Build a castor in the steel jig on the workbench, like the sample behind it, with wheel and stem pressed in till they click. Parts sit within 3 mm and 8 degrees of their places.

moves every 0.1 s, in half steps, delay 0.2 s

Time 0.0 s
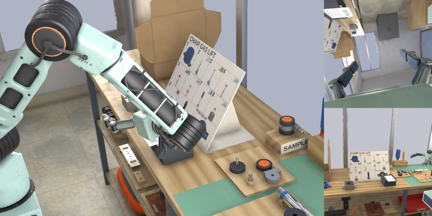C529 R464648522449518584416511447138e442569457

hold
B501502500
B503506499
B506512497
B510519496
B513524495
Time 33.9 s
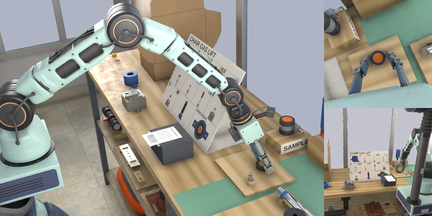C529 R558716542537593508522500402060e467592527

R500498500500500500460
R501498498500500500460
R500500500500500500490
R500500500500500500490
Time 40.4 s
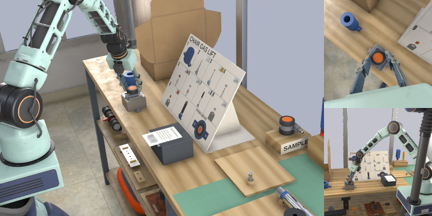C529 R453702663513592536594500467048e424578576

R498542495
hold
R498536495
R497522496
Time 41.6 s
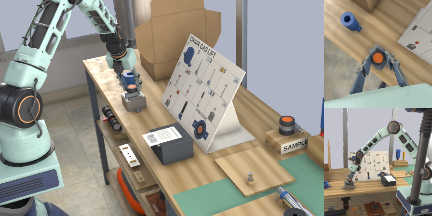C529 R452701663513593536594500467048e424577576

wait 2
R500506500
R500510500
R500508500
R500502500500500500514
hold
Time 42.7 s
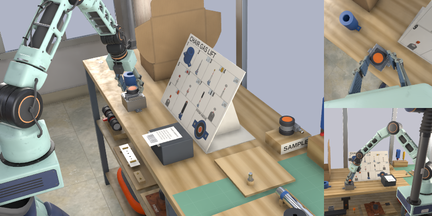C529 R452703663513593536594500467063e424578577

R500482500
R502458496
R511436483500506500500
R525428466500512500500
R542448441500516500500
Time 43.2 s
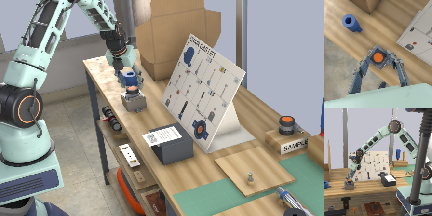C529 R453697663513593536594500466063e424576574

R557476422499518502496
R566492413499520502500
R565496410499520502494
R564498409497520501500
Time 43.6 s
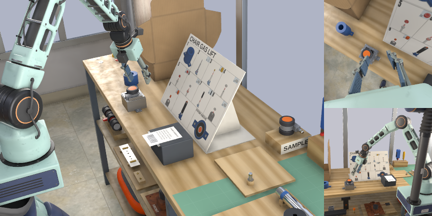C529 R461687651517593534590500456062e423567564

R563496411498520499497
R564496409498520499500
R562496408500520500500
R561498410500520500500
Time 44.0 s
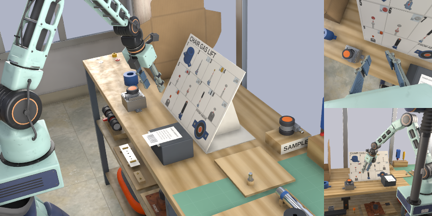C529 R477686629522593530581500441053e424563554

R562500408497520501495
R563500407497520501500
R560500407500520500500
R559500409500520500500
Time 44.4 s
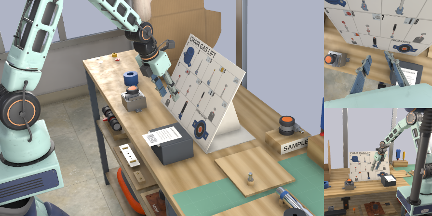C529 R490686608526593526571500430049e427560545

R560500407497520501495
R560502407497520501500
R560504407498520499500e520504466
R557506408500520500497
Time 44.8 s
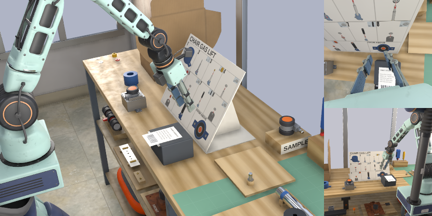C529 R503686588529593522560500420044e430559537

R558506406500520500495
R560506407498520499500
R562508408498520499497
R562510408499522502500
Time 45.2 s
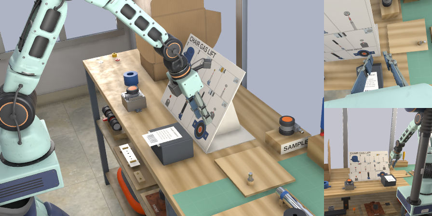C529 R516687567532593517547501412038e435561529

R560510407500520500500
R560512407498520499500
R559512409498520499500
R559514414500520500500
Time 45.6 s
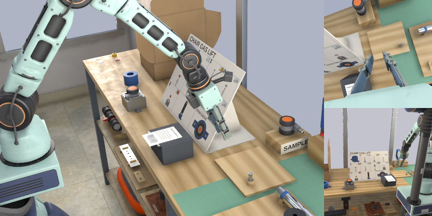C529 R529689546534593512533500405036e441564523

R556518414500520500497
R543524435498516499500
R529530459498510499500
R515528481498506499500
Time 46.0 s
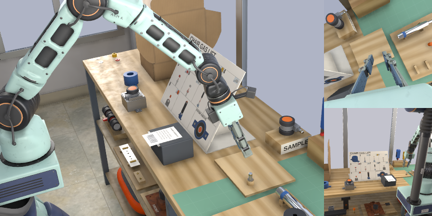C529 R542693527534594507518500402033e449570517

R506522492
R502512501
R500508500
hold
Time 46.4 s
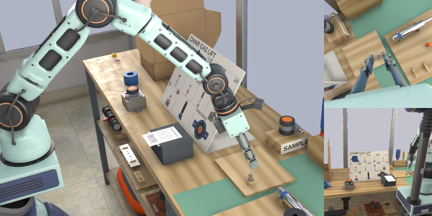C529 R545698523534594505514500401033e454575516

hold
hold
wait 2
R500514500
R499530502500500500495
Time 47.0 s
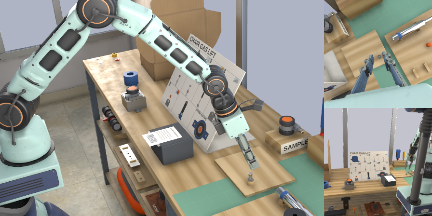C529 R545699523535594505514500401033e454575516

R499542502
R500544500500500500492
R500538500
R500526500
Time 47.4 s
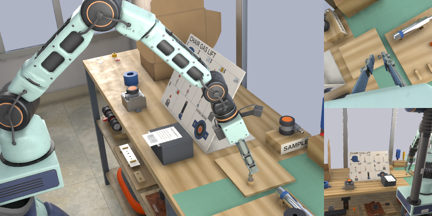C529 R544704524535594505515500401029e456578517

R500514500
hold
R500500500
hold
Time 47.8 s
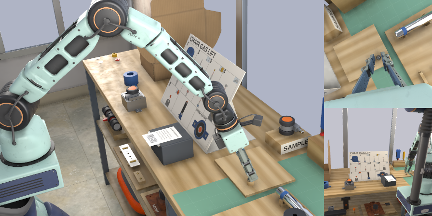C529 R544711524535594505514500401024e459581517

R500500500500500500476
hold
hold
hold
hold
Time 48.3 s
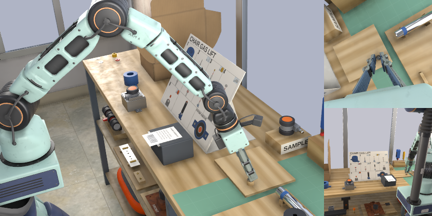C529 R544711524535594505515500401012e459581517

hold
hold
hold
R500480500
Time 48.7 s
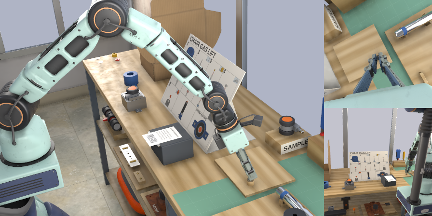C529 R544711524535594505515500401009e459581517

R500458500
R497438501491492500500
R494428506481484501500
R488428519474480502500
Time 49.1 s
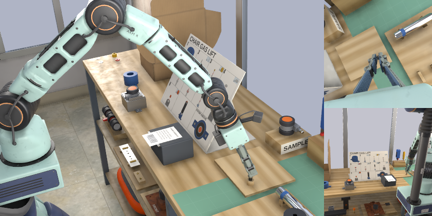C529 R544707524535594505514500401009e457579517

R479434532472476501500
R468450548471474503500
R460468558473474504500
R459480564474474502500
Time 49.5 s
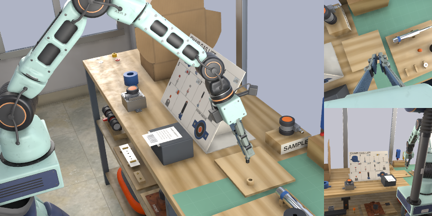C529 R542691527534594494530483406009e449570526

R457484565477474501500
R456486567477472501500
R454488566477470501500
R454490566478470502500
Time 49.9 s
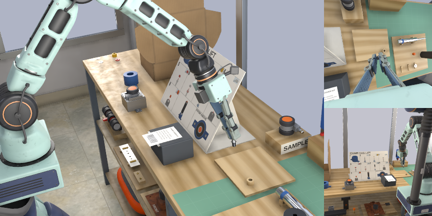C529 R533686541535592483548467419009e440566539

R454490566479470500500
R454492566480468499500
R454494566480468499500
R452496565482468500500
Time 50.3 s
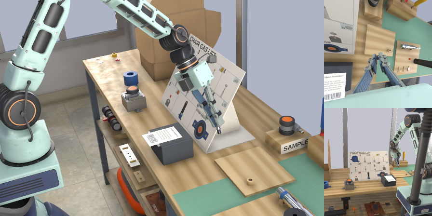C529 R524683554539589477563456436009e432564548

R451498562483468498500
R450498564484468496500
R449500566485468494500
R450502564485468494500
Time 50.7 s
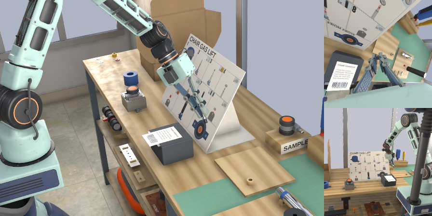C529 R513682570547584475577447464009e424562554

R449504562485468494500
R449506559486468493500
R446508560484466492500
R446510560485466490500
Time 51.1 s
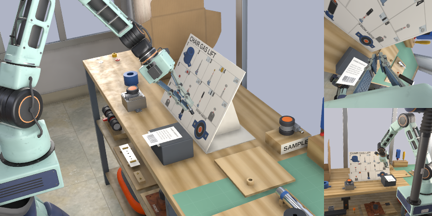C529 R502682584557579478580440491009e416562560

R445510561485468490500
R444510559487468491500
R445512557488468489500
R443514556487468486500
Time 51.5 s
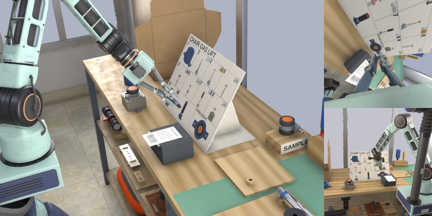C529 R490684598567572485574435518009e408563566

R442516555484468487500
R440516554487468486500
R441518552487468486500
R440520550485468485500
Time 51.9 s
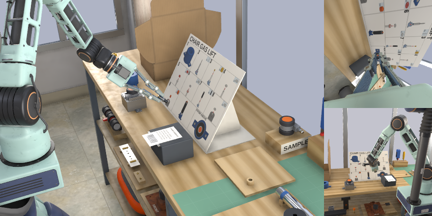C529 R479686609575566494562432539009e400566573

R440520550485470485500
R438522549486470484500
R439522547486470484500
R437524546486470484500
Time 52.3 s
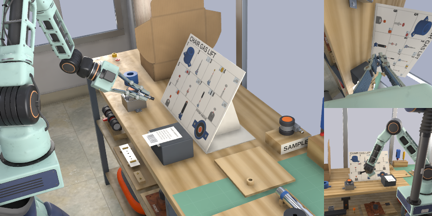C529 R466690621582557506543432560009e392572580

R435524545486470484500
R435524545484470483500
R435524542484472483500
R436526541485472481500
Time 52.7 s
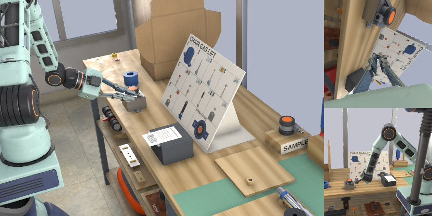C529 R450696632586547522516436576009e383580588

R435528542485470481500
R437528542484472483500
R444528538484474483500
R467530532488478485500
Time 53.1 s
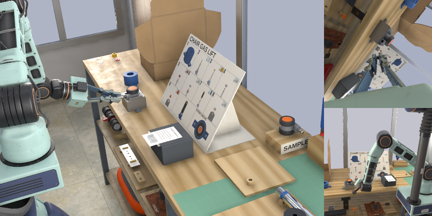C529 R438701641586539533493445583009e373590593

R490530527492484489500
R507524517494490494500
R510514507496494498500
R508508502498498499500
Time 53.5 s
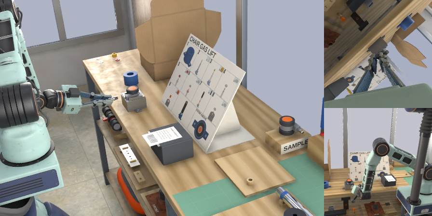C529 R428708649583532546470456585009e366599597

R506506501
hold
hold
hold
